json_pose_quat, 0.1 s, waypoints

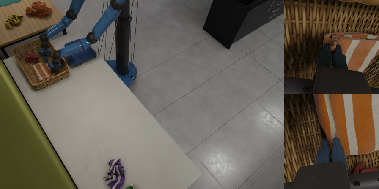R 680 -76 848, 33 34 -88, 94 0 35, 8. L 681 69 845, 35 -13 -93, 94 0 35, 8. Base. Camera 967 1531 2554, -39 -40 -83, -79 61 8
{"right": {"position": [0.680, -0.076, 0.848], "rotation": [0.003, 0.663, 0.707, 0.246], "gripper": 0.008}, "left": {"position": [0.681, 0.069, 0.845], "rotation": [0.173, 0.703, 0.686, 0.079], "gripper": 0.008}, "base": [0.000, 0.000, 0.000]}

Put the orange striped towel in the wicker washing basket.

{"right": {"position": [0.658, -0.077, 0.850], "rotation": [-0.075, 0.686, 0.702, 0.174], "gripper": 0.006}, "left": {"position": [0.657, 0.069, 0.846], "rotation": [0.097, 0.707, 0.701, 0.002], "gripper": 0.004}, "base": [0.000, 0.000, 0.001]}
